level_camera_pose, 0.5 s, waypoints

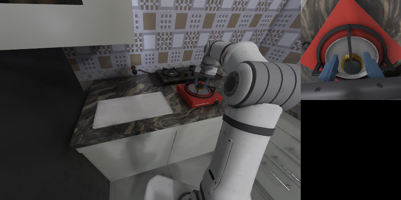R 328 340 574, 8 99 13, -86 0 51, 48. Camera 479, 0 64 77, 100 0 0
R582585393508599513414500551048

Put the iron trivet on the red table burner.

R576566384500600501414499551048
